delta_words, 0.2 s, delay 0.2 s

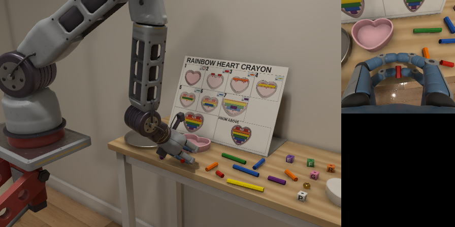R 43 507 1026, 51 69 51, 71 0 -70, 0, tips 18 -8 130, 18 4 131, -18 13 131, -18 -13 131. Base. Camera 535, -1 33 94, 100 3 0

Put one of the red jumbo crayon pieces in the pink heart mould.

R up 11 tipaway 0t500502499i500497498m500497499r500503499 B500500500
